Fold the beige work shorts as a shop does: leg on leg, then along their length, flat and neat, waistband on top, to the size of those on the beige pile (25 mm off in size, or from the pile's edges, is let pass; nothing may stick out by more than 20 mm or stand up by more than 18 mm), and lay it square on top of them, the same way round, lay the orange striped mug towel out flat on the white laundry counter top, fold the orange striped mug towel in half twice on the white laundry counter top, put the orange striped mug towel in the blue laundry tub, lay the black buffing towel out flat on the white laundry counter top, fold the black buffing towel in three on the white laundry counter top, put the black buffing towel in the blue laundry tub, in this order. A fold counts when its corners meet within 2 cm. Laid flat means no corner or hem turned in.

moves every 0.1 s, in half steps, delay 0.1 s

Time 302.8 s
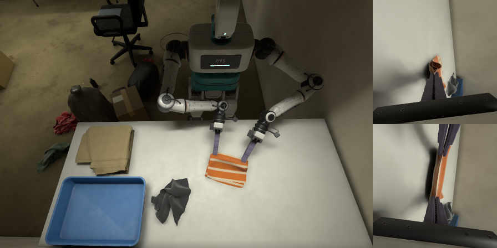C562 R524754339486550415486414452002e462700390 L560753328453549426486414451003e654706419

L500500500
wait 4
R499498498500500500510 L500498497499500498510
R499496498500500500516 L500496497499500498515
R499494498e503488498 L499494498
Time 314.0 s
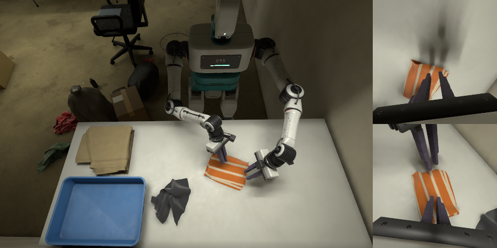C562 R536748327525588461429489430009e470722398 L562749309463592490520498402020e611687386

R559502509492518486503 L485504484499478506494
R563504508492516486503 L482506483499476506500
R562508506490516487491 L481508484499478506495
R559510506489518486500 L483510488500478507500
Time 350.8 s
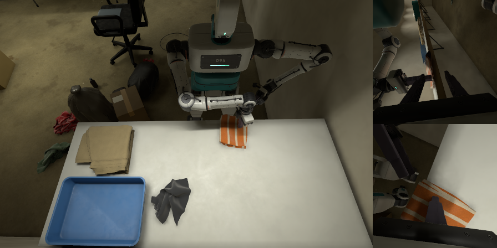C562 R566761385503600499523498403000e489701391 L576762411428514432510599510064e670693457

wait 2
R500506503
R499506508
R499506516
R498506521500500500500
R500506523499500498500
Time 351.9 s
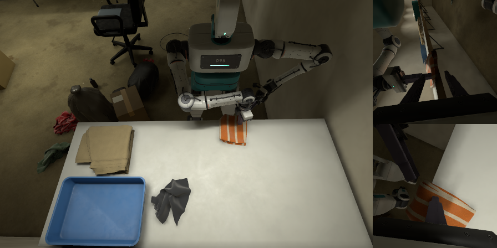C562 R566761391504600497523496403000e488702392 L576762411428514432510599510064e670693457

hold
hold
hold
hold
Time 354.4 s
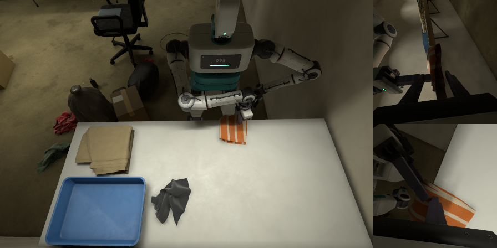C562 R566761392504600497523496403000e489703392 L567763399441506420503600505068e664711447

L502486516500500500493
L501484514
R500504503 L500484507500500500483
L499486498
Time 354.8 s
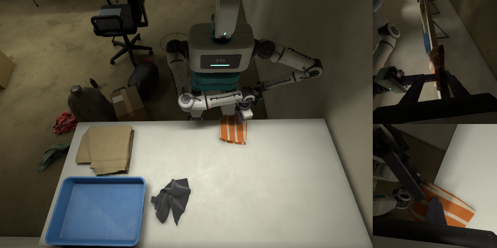C562 R566761392504600497523496403000e489703392 L567760402441506420503600505061e666709448

R500506503 L500490490500500500495
L500494487
L499496486
L500498490
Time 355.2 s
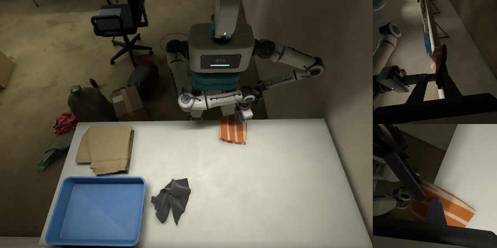C562 R566761392504600497523496403000e489703392 L567757401441507420503600506046e666707449

hold
hold
L500502500
hold
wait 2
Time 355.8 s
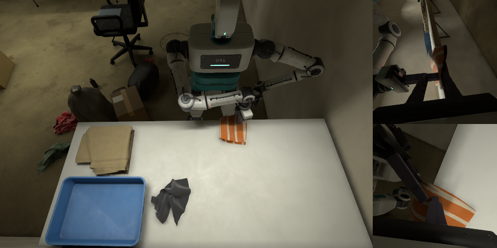C562 R566761392504600497523496403000e489703392 L567757400441506420503600505046e666707449

hold
L500500500500500500488
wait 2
L500500497
hold
R500506503
L500500500498500501488
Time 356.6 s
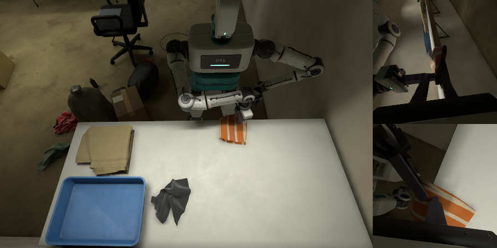C562 R566761392504600497523496403000e489703392 L567758399441507420503600506035e666707449

L500504500
R500508503 L499508498498500501489
R500506503 L500510500
R500506503 L500510500500500500494e496506488
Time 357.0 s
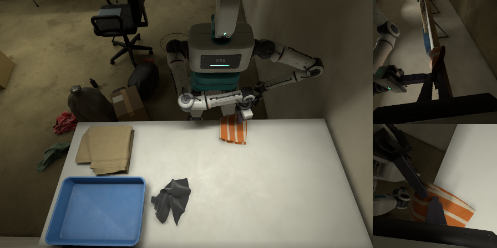C562 R566760392504600497523496403000e488702392 L567759400441506420503600505013e666708448

L500512500500500500494
L499508498
L500508500
L502508499
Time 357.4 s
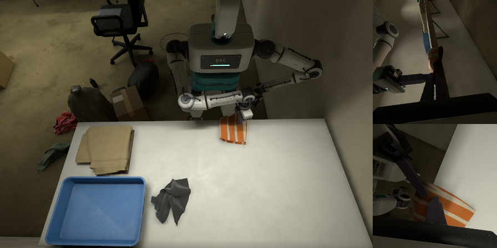C562 R566761392504600497523496403000e488703392 L567761400441506420503600505005e665710447

hold
R500504503
L500504500500500500490
hold
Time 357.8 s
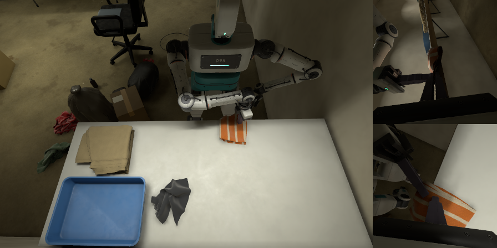C562 R566761392504600497523496403000e488703392 L567762400441506420503600505005e665710446

hold
hold
hold
hold
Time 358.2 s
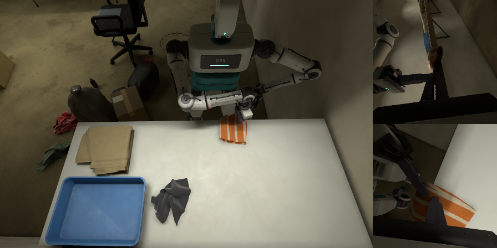C562 R566761392504600497523496403000e488703392 L567762400441505420503600504005e665711446

R501504502
hold
R498502501
R498484501
R496462498
R490444493497498500500
R478440487494496499500e480454487 L503502500
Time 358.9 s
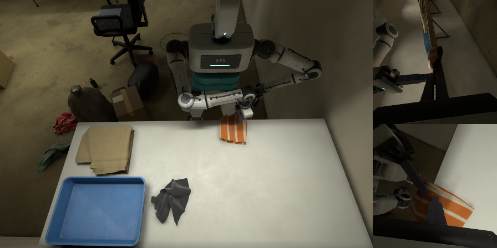C562 R565757392504600497523496403000e488701391 L567762400441505420503600504005e665711446

R456446485493496500500e458444484 L513492500503502498500
R435456483490496500500e435460486 L524480499505506496500
R417462482490494500500e418476491 L536466498506508495500
R407464482490494500500e405478496 L545456496508510494500
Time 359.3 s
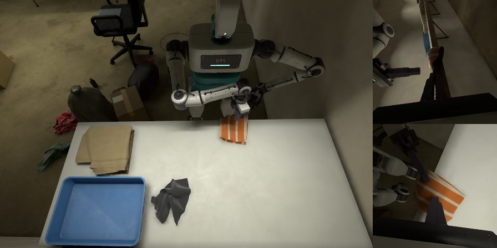C562 R556745389505599491526490404000e479691388 L570760399439507421504600506005e667705449

R402466483490494500500e400458503 L550452493508512494500
R401468484490494500500e397458509 L550454493506512495500
R405466486490494503500 L546456491506510495500
R412464489491494504500 L543458488508508494500
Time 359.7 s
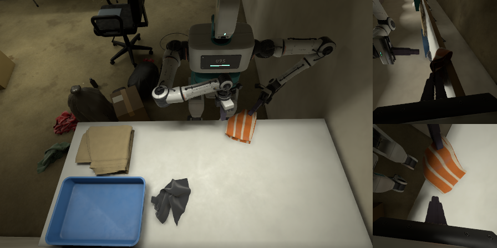C562 R535737385506598482530481407000e457684389 L580750398433515427510599511005e671682464

R414464489489494506500 L544460479510506490500
R414464489488492507500e427476532 L546460468512504489500
R416464491489492508500e427456539 L543462458510504490500
R416466491489492508500e426454548 L540462453510504490500
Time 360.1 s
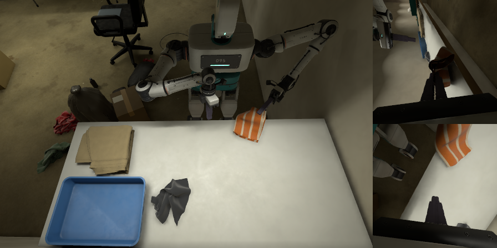C562 R515729383505596474536474410000e439679396 L590740393431525432518597518005e668666477

R417464492489492508500e430474550 L536462451512502489500
R416464491489494508500 L527462450512500489500
R414466492488494507500 L523460448510498490500
R418468494488492507500 L520458447512496489500
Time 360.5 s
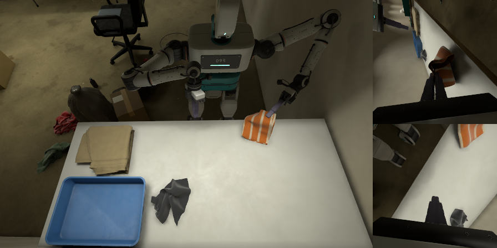C562 R496721381501594465543468415000e422673407 L597732383432537437527593525005e665656476

R433474497492494506500 L518458447512494489500
R453480498494496505500 L517460442512494489500
R476490498 L516458441512496489500
L513456443512496489500
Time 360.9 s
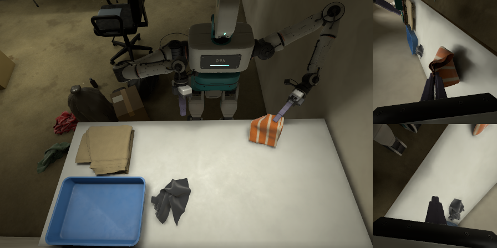C562 R482715381499591458548464420000e411674420 L602723371438549439534587535005e659643468

L506454448512494489500
L504452452510492490500
L501450454510490490500e441446471
L501446454511486492500e444454479
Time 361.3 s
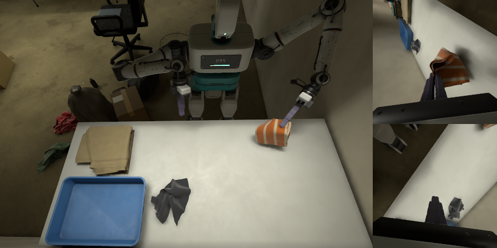C562 R481715381499591458548464420000e410674421 L603715360444558441540581543005e647628458

L500444457510486493500e450462487
R500500500 L498442461510486493500e470478493
L497442462510486493500e488492497
L498442461510484493500e495498494
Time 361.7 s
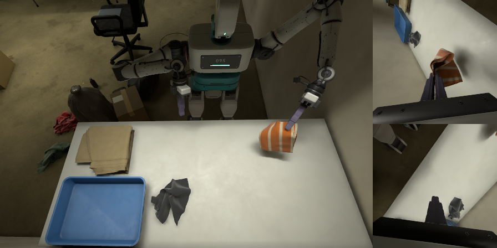C562 R481715381499591458548464420000e410674421 L603701349455568442540574554005e637620455

L500442463511482494500e497500490
L501442464509482496500e496500485
L499442466508480497500e496500481
L499444466508476497500e496502478
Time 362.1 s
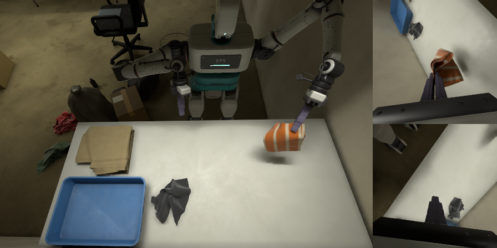C562 R481715381499591458548464420000e410674421 L603688341466574442537567564005e636619452

L499444468508476497500e495502474
L500446470506476498500e496502471
L499456476503480498500e497504472
L498468484503486498500e496504478
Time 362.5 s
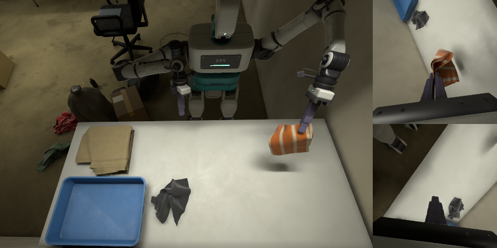C562 R481715381499591458548464420000e410674421 L602676334478578441526563573005e635620447

L500484493
L500496497
hold
hold
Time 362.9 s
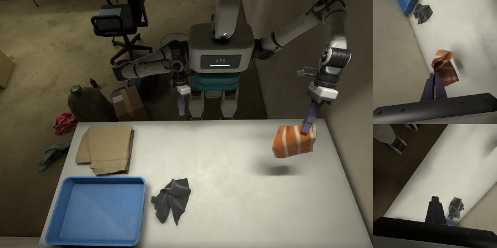C562 R481715381499591458548464420000e410674421 L602671332483579441523561576005e634620444

hold
hold
hold
hold
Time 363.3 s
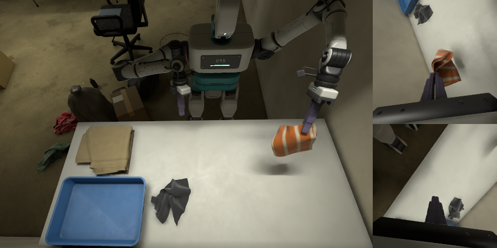C562 R481715381499591458548464420000e410674421 L602671332482579441523561576005e634620444

hold
hold
hold
hold
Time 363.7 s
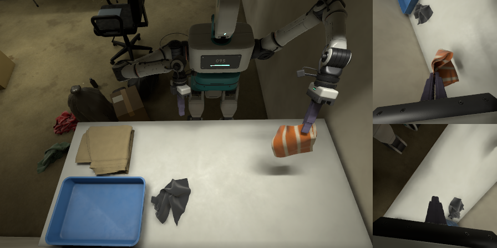C562 R481715381499591458548464420000e410674421 L602671332482579441523561576005e634620444

hold
hold
hold
hold
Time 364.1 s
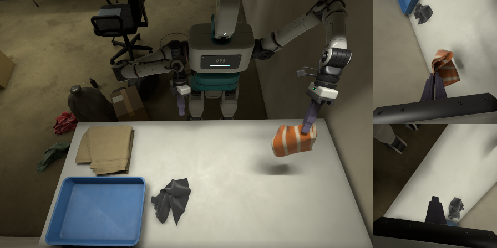C562 R481715381499591458548464420000e410674421 L602671332482579441523561576005e634620444

hold
B500500498
B500500491
B500500483
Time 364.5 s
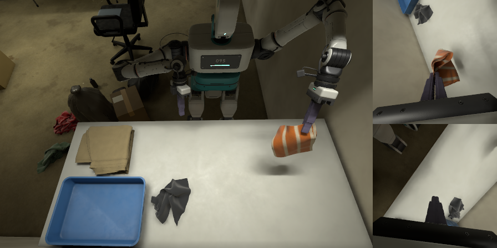C562 R481715381499591458548464420000e410674421 L602671331482579441523561576005e634620444

L498500501503498500500 B500500474
L497500500 B500500466
R497500500 L497500500500500500500 B500500458
B500500451
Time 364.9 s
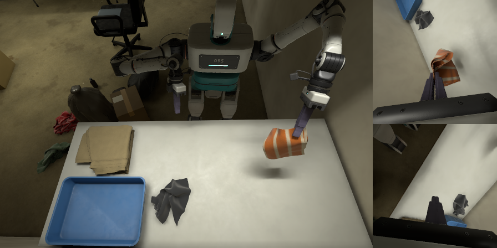C562 R475715384496591458543464417000e406674430 L593671328479579443527561575005e631620436

L500498500 B500500444
B500500438
L497500500 B500500433
R500500503 B500500429
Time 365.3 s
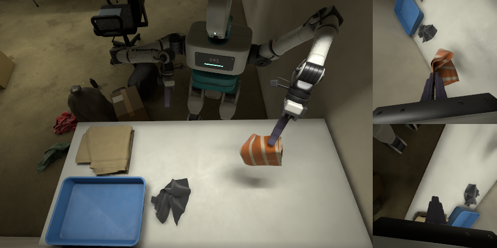C562 R459715397488591460527464411000e400674453 L564671319469579448540561568005e623620420

B500500425
L500500500500502500500 B500500422
B500500421
B500500420
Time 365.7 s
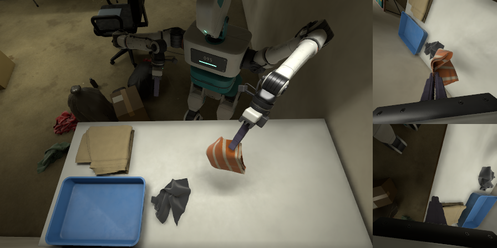C562 R442715416480591463506464407000e398674484 L527671316457579457555561557005e607620401

B500500420
B500500421
B500500423
B500500426
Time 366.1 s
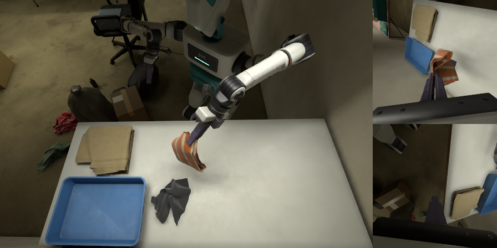C562 R430715440471591469483464408000e405674517 L488671323448579469568561542005e586620385

B500500430
B500500434
B500500440
B500500446
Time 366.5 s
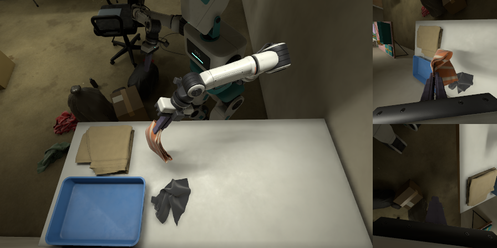C562 R425715464465591476463464414000e417674545 L455671336442579481575561526005e565620375

R499500498 B500500453
L503500500 B500500460
B500500468
R502500499 L502498499 B500500476
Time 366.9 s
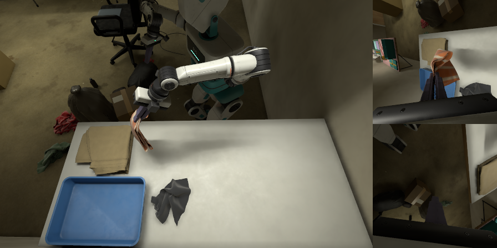C562 R424715480462591482451464421000e428674561 L436671350440579489578561515005e550620372

B500500485
R500500497 L503500498 B500500493
B505500498
B516500500
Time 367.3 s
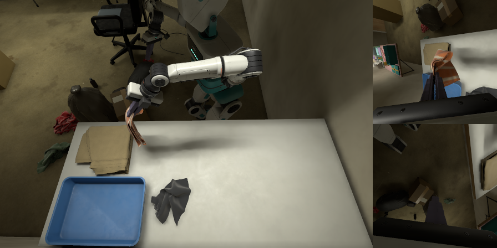C562 R425715486461591484447464423000e433674566 L429671355440579493579561511005e544620371

B529500500
B541500500
R497502500 B551500500
B557500500
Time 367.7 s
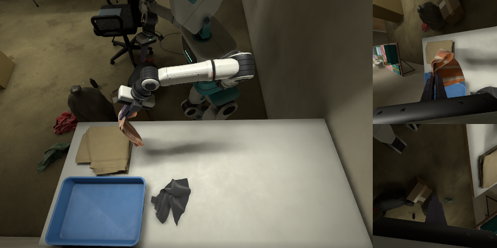C562 R414715481461591484447464424000e422674562 L419671350439579493578561511005e534621367

B561500500
B561500500
B559500500
B553500500
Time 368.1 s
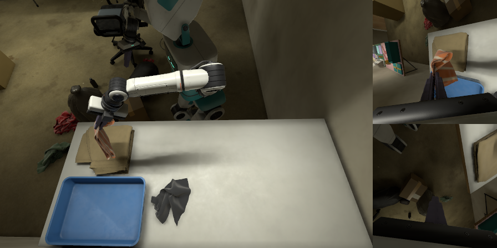C562 R389715471461591484447464423000e397674552 L394671340440579493579561511005e510621356

B545500500
L501498502 B535500500
B523500500
L503498500498500501500 B510500500
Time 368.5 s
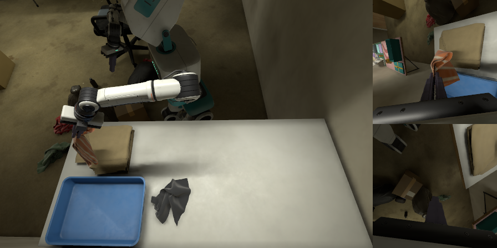C562 R370715463461591484447464423000e378674544 L375672332440579493579561511005e490621348

hold
hold
L501498502
hold
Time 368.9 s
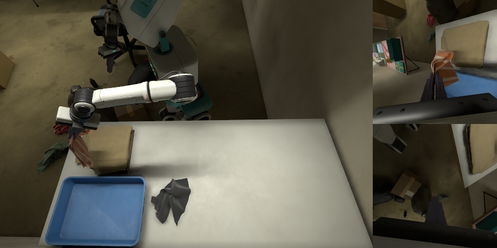C562 R368715462461591484447464423000e376674543 L373671331439579492578561510005e488620348

hold
hold
hold
hold
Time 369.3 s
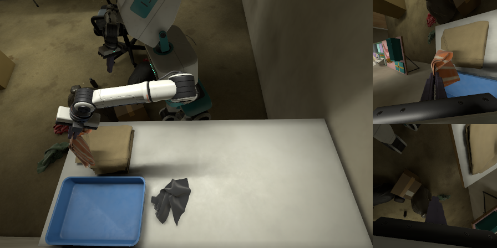C562 R368715462461591484447464423000e376674543 L373671331439579492578561510005e488620348

hold
hold
hold
hold
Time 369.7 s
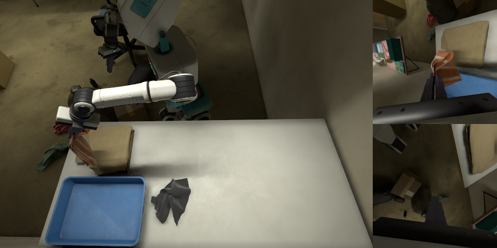C562 R368715462461591484447464423000e376674543 L373671331439579492578561510005e488620348

hold
hold
hold
hold
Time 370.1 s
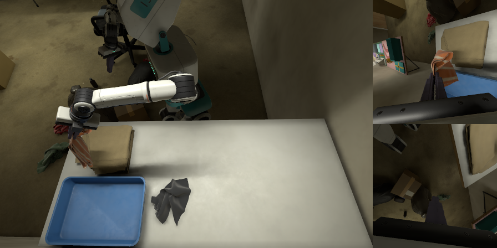C562 R368715462461591484447464423000e376674543 L373671331439579492578561510005e488620348

hold
hold
hold
hold
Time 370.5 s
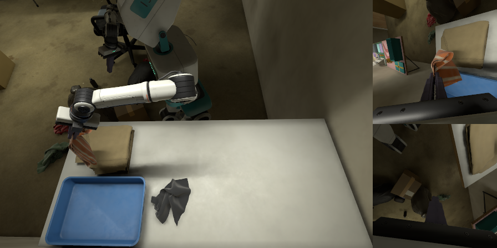C562 R368715462461591484447464423000e376674543 L373671331439579492578561510005e488620348

hold
hold
hold
hold
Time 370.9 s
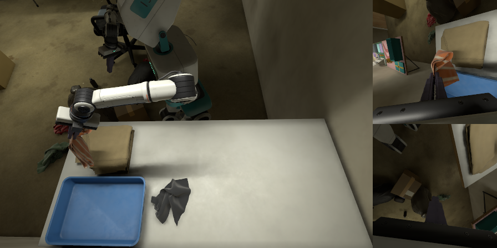C562 R368715462461591484447464423000e376674543 L373671331439579492578561510005e488620348

hold
hold
hold
hold
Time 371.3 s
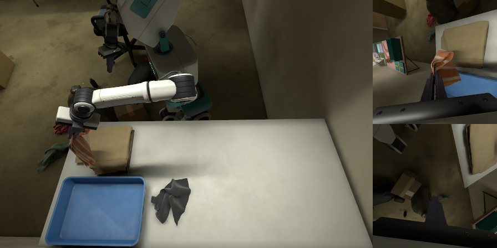C562 R368715462461591484447464423000e376674543 L373671331439579492578561510005e488620348

hold
hold
hold
hold
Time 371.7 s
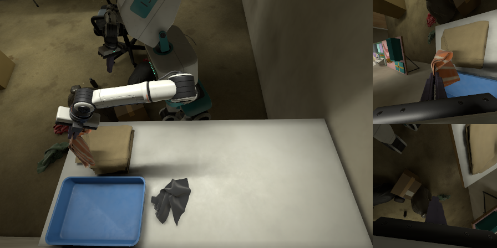C562 R368715462461591484447464423000e376674543 L373671331439579492578561510005e488620348

hold
hold
hold
hold
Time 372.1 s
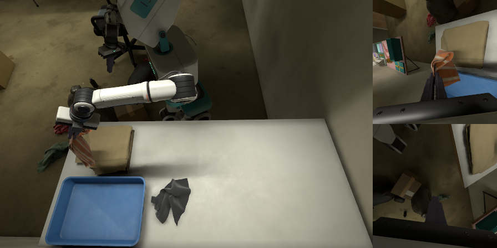C562 R368715462461591484447464423000e376674543 L373671331439579492578561510005e488620348

hold
hold
hold
L501500484500496500500e498506491
L502500466500490500500e497514482
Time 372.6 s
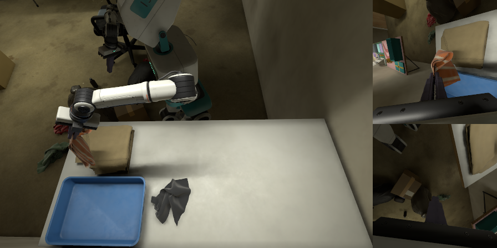C562 R368715462461591484447464423000e376674543 L373671331439579492578561510005e488620348

L505502446500484497500e494518475
L506504431500478497500e490522473
L506504428500478497500e488524471
L507506430499478498500e487524472
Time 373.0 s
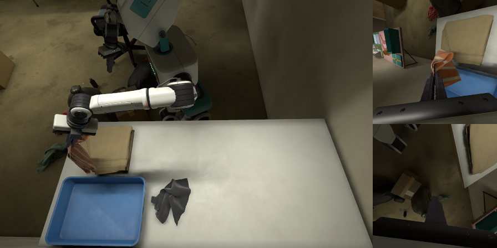C562 R368715462461591484447464423000e376674543 L374671320442580486577560520005e487624343

L507506430499476498500e488524474
L509506431500476497500e485526476
L510508433500476497500e483522480
L511508434499476498500e485518484
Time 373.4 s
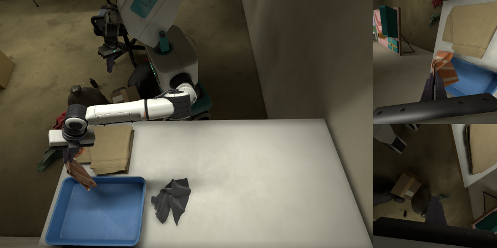C562 R368715462461591484447464423000e376674543 L375673304447581476574559534005e484630337

L511508434499478498500e484516485
L512510436502478499500e481512492
L514512435502476499500e480508497
L517514435500476500500
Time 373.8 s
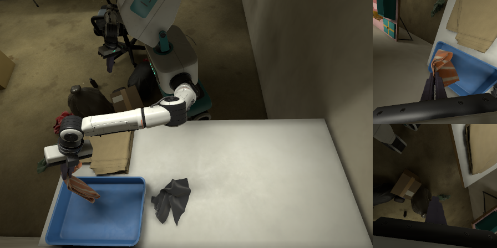C562 R368715462461591484447464423000e376674543 L378675290453582468568557546005e480634334

L518516437500476500500
L519518436502476499500
L519520436500476497500
L520524440500476497500
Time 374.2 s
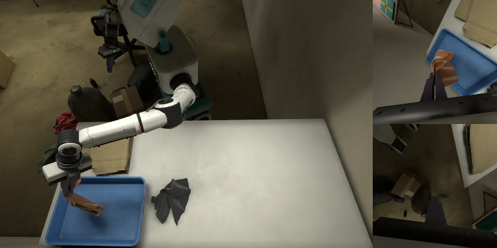C562 R368715462461591484447464423000e376674543 L381679275460583461559556558005e476636333

L520526443500476500500
L519528448500476500500
L515532454500478500500
L512536459502480499500
